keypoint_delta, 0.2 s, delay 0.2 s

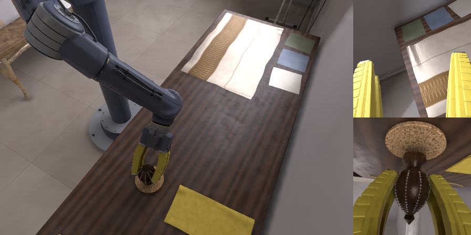R -85 712 286, -27 68 -68, 93 0 -37, 48. L 409 498 1300, 67 57 -47, -67 20 -71, 110. Camera 778, 1 81 59, 100 -2 0

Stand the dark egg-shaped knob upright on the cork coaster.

R502507503507500498491500504 L500500500
